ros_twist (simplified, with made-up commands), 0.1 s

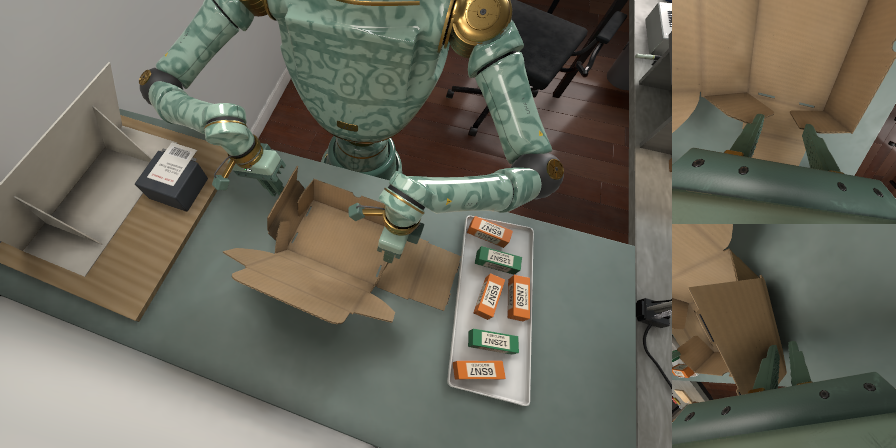R 412 -87 103, 3 33 -94, -6 -94 -33, 15. L 455 206 91, 1 1 -100, -100 7 -1, 55. Base. Camera 765 210 820, -40 -17 -90, -33 94 -4

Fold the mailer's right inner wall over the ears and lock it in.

right_twist: {linear: {x: 0.000, y: 0.000, z: 0.000}, angular: {x: 0.00, y: 0.00, z: 0.00}}
right_gripper: {position: 0.015}
left_twist: {linear: {x: -0.001, y: -0.003, z: -0.011}, angular: {x: 0.03, y: -0.01, z: -0.04}}
left_gripper: {position: 0.044}
cmd_vel: {linear: {x: 0.000, y: 0.000}, angular: {z: 0.00}}
